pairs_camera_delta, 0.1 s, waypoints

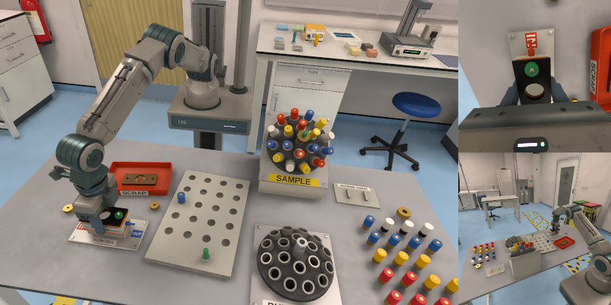R -318 174 709, -5 77 63, 13 -62 77, 52. Camera 653, 5 -77 -63

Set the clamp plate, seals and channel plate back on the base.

position x=+0 y=+0 z=+0 rotation rx=+0.0 ry=-0.5 rz=-0.3 grip=+9
